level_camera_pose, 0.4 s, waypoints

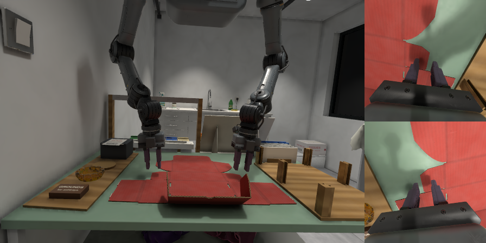R -97 257 692, 9 100 1, 99 -9 4, 32. L 240 256 705, -9 100 0, 99 9 3, 32. Base. Camera 1100, 1 12 99, 100 -4 0
R476564423509600501599491504032 L560564426491600500599509503032 B500500500

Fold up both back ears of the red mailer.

R475569424509600500599491504032 L558569428491600500599509504032
